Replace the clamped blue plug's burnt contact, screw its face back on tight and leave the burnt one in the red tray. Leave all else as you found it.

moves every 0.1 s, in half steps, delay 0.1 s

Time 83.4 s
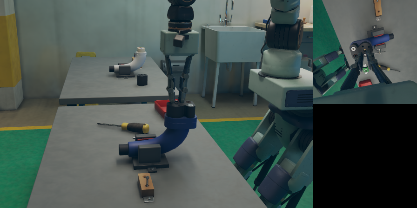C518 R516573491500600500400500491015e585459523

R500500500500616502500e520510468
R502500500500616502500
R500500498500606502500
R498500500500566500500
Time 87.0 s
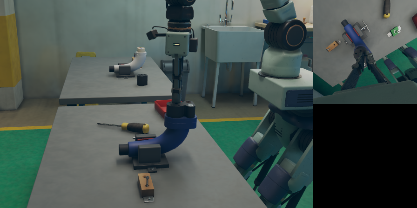C518 R516572491500600501507499600008e569458545

R504500500498394498500
R502500500500432498500
hold
hold
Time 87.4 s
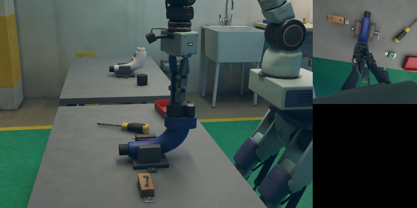C518 R516572492500600501440499580008e566459548

hold
R504500500500548500510
R504502500500596500507
R502502500500616500500e520494476
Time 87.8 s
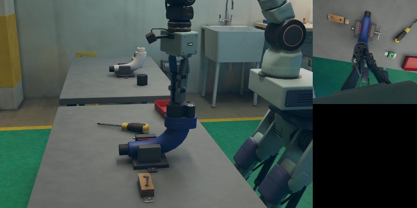C518 R516572492500600501449499586009e567459548

R498500500500616500500
R498500500500614500500
R498500500500614500500
R500500500500616500500
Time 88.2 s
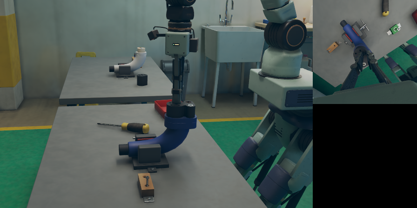C518 R517573491500600500532500595015e570458543

R500500500502614500500
R500500500502614500500
R500500500500614500500
R500500502500614502500
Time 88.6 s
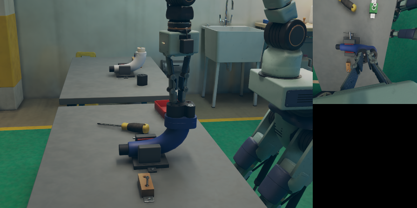C518 R516573491501600500593499537015e573458540

R500500500500612502500
R500500498500612500500
R500500500500614500500
R498500500500614500500
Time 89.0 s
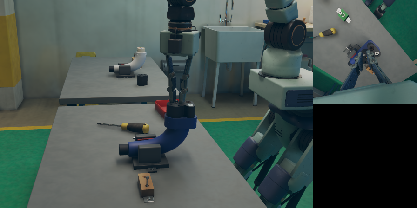C518 R517573491500600499589500454015e576457536

R500498500500614500500
R500500500500614500500
R500500500500616500500e518502476
R500500500500614500500
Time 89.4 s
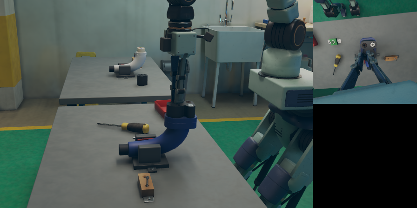C518 R516573491500600499523499403015e579457533

R500500498500614502500
R500500500502614502500
R500500500500614500500
R498500500500614500500
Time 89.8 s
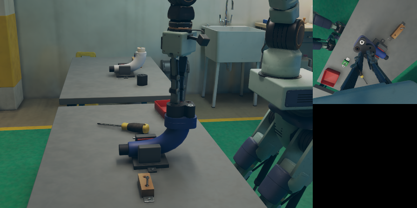C518 R517573491499600500442500419015e582458528

R500500502500616500500
R500500500500614502500
R500500500500614502500
R500500500500614500500
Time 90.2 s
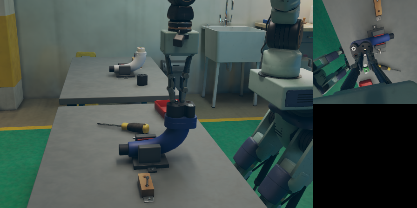C518 R516573491500600500400500492015e585459523

R500500500500614500500
R500500500500614502500
R500500500500606502500
R500500500500566500500
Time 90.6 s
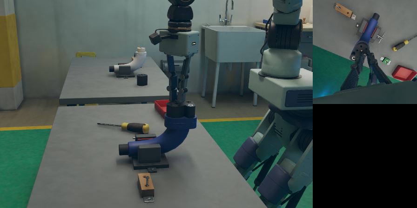C518 R516573491500600500429500570015e588461518

hold
hold
hold
R500500500500452500485
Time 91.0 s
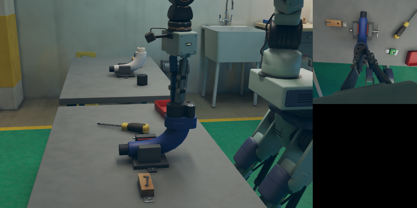C518 R516573491500600500452500588015e589462516

R500500500500404500500
R500500500500386500500
R502500500500386500500
R500500500500386498500
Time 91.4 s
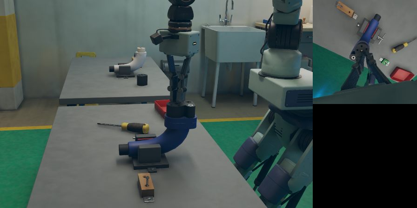C518 R516573491500600500413500549008e587460520

R500500500500386498500e488496518
R502500500500386498500
R502500500500386500500
R502502500500386498500
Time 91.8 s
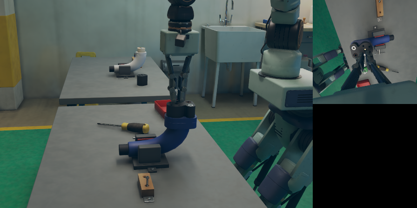C518 R516573491500600500406500465008e584459525

R502502500500386498500
R502502500500386498500
R502502500500386498500
R502502500500386498500
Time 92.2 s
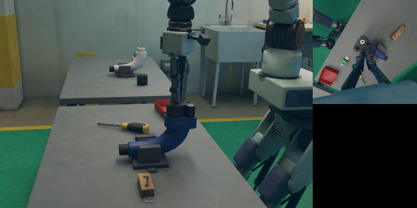C518 R516572491499600500465499406008e581458530

R502502500500386498500
R502502500500386500500
R502502500500386500500
R502502500502386498500
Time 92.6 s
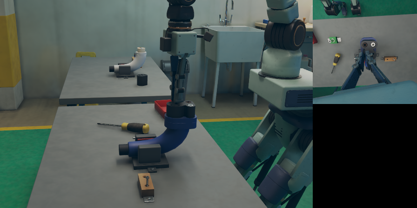C518 R516572491499600499548500412008e578457534

R502502500502384498500
R502502500500386498500e490500510
R502502500500386498500
R502502500500388498500
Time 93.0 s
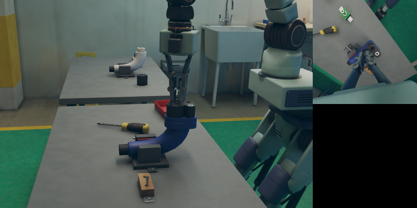C518 R516572491500600500598500479008e576457537

R502502500500386498500
R502502500500384500500
R502502500500386500500
R502502500500386498500
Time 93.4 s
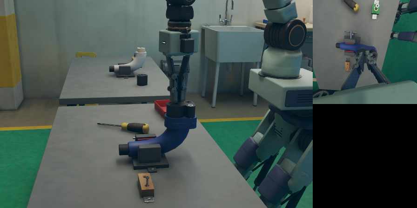C518 R516572491500600500580500560008e573457541

R502502500500386498500
R502502500500386498500
R502502500500386498500
R502502500500384498500
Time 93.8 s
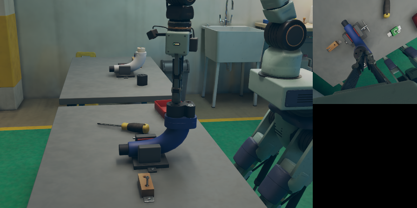C518 R516572492500600500508500600008e569458545

R502502500500394498500
R502502500498432498500e494502508
hold
R504502500500498500500
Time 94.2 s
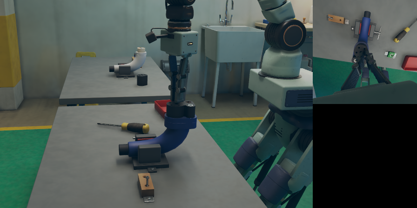C518 R516572492500600500440500580008e567459548

hold
hold
R502502500500548498510
R502502500500596498507
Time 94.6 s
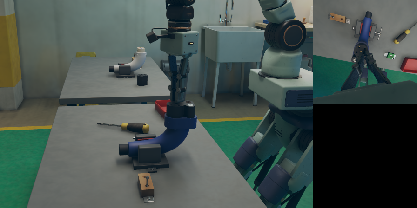C518 R516572492500600500439500579008e567459548

R500500500502614500500
R500500500502616500500
R500500500500614502500
R498500500500616502500
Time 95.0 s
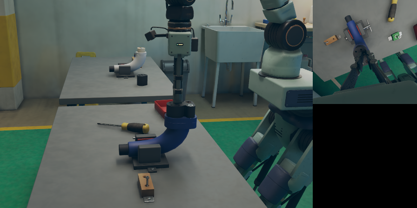C518 R517572492501600500511500599015e570458544

R500498500500614500500
R498500500500612500500
R500500500502614500500
R500500500502614500500
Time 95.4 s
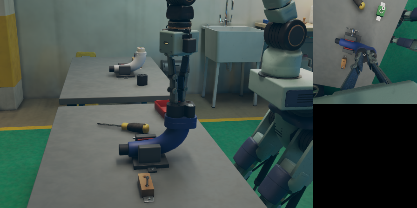C518 R516572492500600499583500556015e573457541

R500500500500616500500
R500500500500614500500
R500500500500614500500
R500500500500614502500
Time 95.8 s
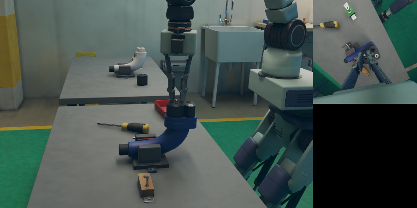C518 R516572492500600500596499474015e575457537

R500500500500614502500
R500498500500614500500
R498500500500614500500
R498500500500614500500
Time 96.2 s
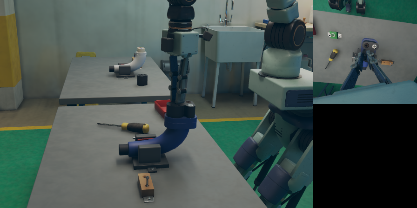C518 R517572492500600500543500410015e578457534

R500500498500614500500
R500500498500614500500e518504474
R500500500500614502500
R502500500500614502500
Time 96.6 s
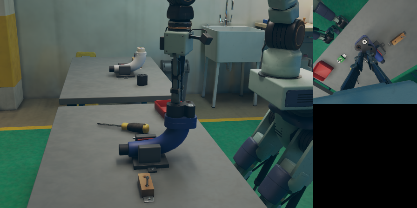C518 R516572491500600500460500408015e581458529

R500500502500614500500
R500500500500614500500
R500500498500614500500
R500500500500614500500
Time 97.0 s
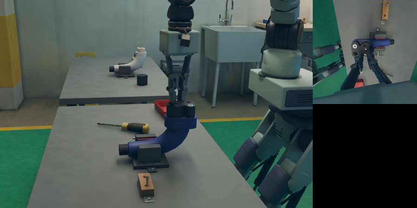C518 R516572491500600500404500471015e584459525

R498500500500614502500
R500500500500614502500
R502500500500614500500
R500500500500606500500
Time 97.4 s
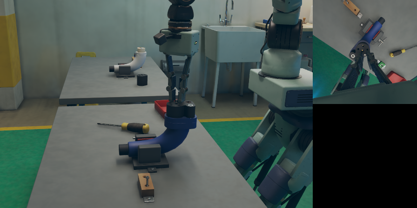C518 R516572491500600500415500553015e588460519

R500500500500566500500
R500500500500524500500
hold
R500500500
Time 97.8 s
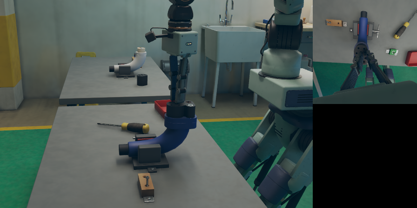C518 R516572491500600500452500588015e589462516

R500500500500490500485
R500500500500452500500
R500502500500410500500
R500502500500388500500
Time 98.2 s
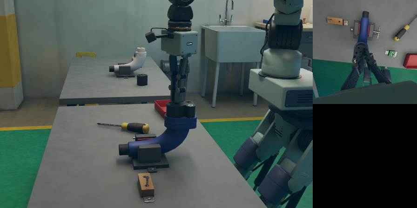C518 R516573491500600500440500580008e589461517

R500502500502386500500
R500502500502386498500
R500502500500386498500
R500502500498384498500
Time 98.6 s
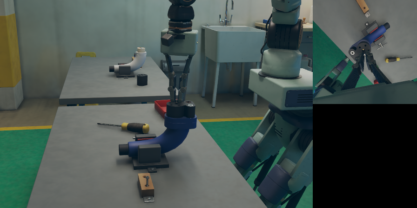C518 R516572491499600501400499508008e585459523

R500502500500386498500
R500502500500386498500e488496514
R500502500500386498500
R502502500500386500500
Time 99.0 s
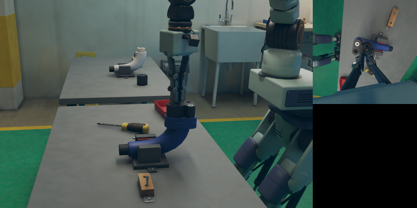C518 R516572491500600500429500430008e583458527

R502502500500384500500
R502502500500386498500
R500502500502386498500
R502502500502386498500
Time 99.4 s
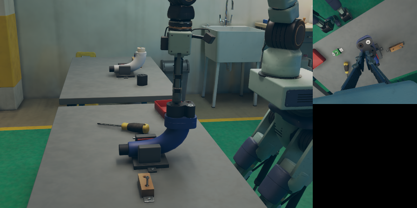C518 R516572491499600499507499400008e580457532

R502502500500386498500
R502502500500388498500
R502502500500388498500
R502502500500384498500
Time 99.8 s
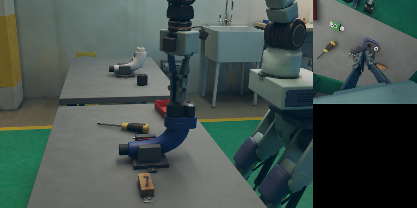C518 R516572491500600500580500440008e577457536

R502502500500384498500
R502502500500386498500e490502510
R502502500500386498500
R502502500500386500500
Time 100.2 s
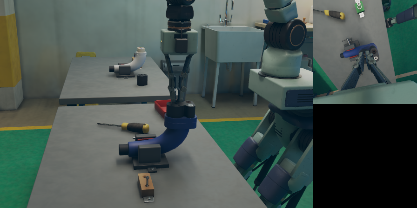C518 R516572491500600500598500521008e574457539

R502502500500386500500
R502502500500386498500
R502502500500386498500
R502502500500386498500
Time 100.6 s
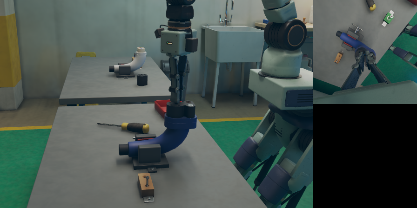C518 R516572491500600500548500588008e571458543

R502502500500386500500
R502502500500386498500
R502502500500394498500
R502502500498432498500
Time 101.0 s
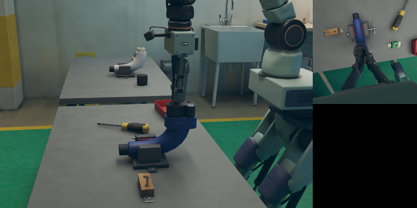C518 R516572492500600501465499594008e568459547

hold
hold
hold
R502502500500548500510
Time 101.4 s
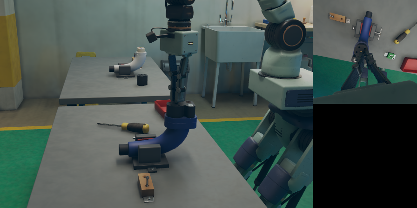C518 R516572492500600500439500579008e566459549

R502504500500596500507
R500502500500614500500
R498500500502614500500
R498498500502612500500
